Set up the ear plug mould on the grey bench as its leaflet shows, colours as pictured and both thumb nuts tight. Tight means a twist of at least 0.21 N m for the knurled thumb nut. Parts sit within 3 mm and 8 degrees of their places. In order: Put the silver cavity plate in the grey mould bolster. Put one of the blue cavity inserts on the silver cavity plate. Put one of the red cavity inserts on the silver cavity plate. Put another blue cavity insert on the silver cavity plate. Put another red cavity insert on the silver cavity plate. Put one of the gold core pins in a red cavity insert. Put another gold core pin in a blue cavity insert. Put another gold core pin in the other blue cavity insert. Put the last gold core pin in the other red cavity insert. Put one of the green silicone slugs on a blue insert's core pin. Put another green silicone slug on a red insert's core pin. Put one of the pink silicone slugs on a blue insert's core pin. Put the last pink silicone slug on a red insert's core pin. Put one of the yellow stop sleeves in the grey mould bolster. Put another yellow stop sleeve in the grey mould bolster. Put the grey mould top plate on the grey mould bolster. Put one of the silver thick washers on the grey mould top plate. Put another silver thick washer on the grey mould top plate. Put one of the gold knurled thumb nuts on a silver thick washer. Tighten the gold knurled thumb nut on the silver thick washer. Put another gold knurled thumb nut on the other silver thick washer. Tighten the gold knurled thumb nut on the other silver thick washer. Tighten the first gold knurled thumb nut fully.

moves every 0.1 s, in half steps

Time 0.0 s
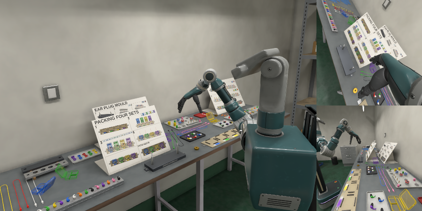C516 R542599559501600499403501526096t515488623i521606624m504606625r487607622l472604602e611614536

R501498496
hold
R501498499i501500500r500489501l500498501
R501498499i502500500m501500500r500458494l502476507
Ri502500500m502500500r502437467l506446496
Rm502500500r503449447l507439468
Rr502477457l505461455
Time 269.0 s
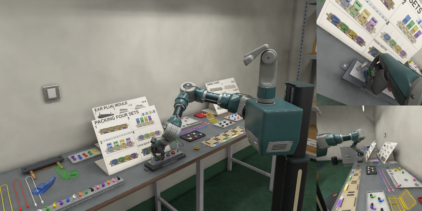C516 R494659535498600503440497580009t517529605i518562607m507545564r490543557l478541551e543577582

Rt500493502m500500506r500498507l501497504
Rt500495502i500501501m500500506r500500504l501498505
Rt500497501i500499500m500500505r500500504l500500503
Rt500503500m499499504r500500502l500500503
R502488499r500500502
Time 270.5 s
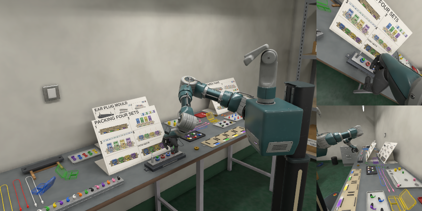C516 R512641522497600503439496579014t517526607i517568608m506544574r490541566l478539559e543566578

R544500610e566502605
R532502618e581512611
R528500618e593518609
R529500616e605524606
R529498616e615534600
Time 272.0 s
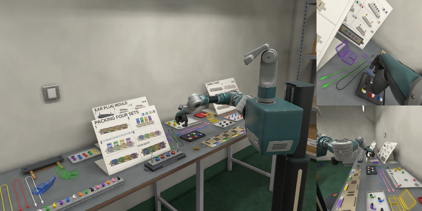C516 R534641613498600502440497580014t517526607i517568608m506544574r490541566l478539559e626602625

R527500617
R528500619e554534483
R530500618e539530484
R527498617e528522488
R527498617e520510492
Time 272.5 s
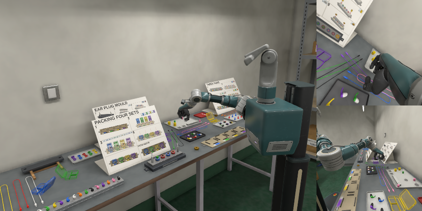C516 R540641644498600502439497580014t517526607i517568608m506544574r490541566l478539559e639609621

R525498618e507506496
R519498619
R506498619
R486498616500500500500
R463498610499498498500e424460524
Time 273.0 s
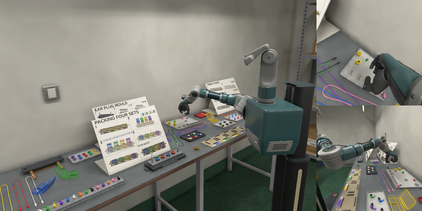C516 R543641674498600501439498580014t517526607i517568608m506544574r490541566l478539559e635607622

R443504602499498498500
R431514597499500498500
R440536579
R459564551
R481580524
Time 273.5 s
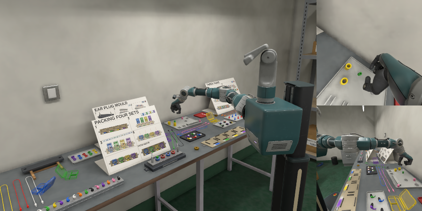C516 R529649696500600499439501579014t517526607i517568608m506544574r490541566l478539559e610592626

R495574507
R501548497
R502522495
hold
R503498492
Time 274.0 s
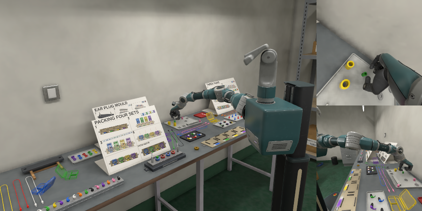C516 R528660698500600500439499579014t517526607i517568608m506544574r490541566l478539559e605591626

hold
hold
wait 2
R503496494
R504496491
R503496489
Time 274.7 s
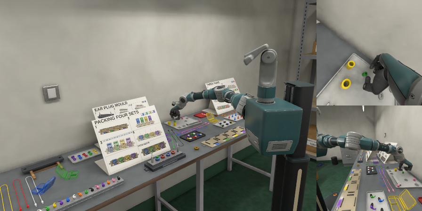C516 R528660697500600500439500579014t517526607i517568608m506544574r490541566l478539559e606591626

hold
hold
hold
hold
R504496495
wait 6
R504496495
hold
hold
hold
R502510495
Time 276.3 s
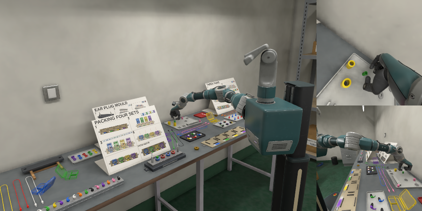C516 R528660697500600500439500579014t517526607i517568608m506544574r490541566l478539559e606591626

R500524496499500498500
R500528496
R502518495
R503508494
hold
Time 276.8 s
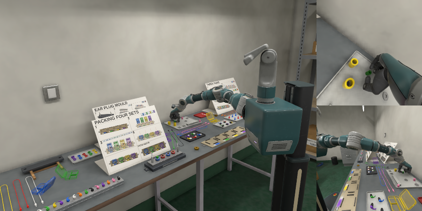C516 R528665697501600500439501579014t517526607i517568608m506544574r490541566l478539559e603591625

hold
hold
Rt501505500i501495500
hold
Ri501495500
Ri500495500
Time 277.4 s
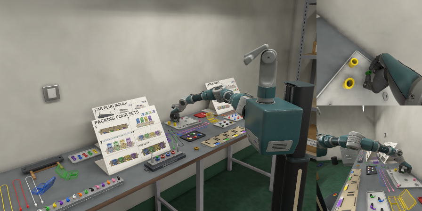C516 R528665697501600500439500579007t518531607i518562608m506544574r490541566l478539559e603591625

Rt500501500i500495500
Rt499502500i500495500
Rt500503500i501495500
Ri500499500
Rt500501498i500498498
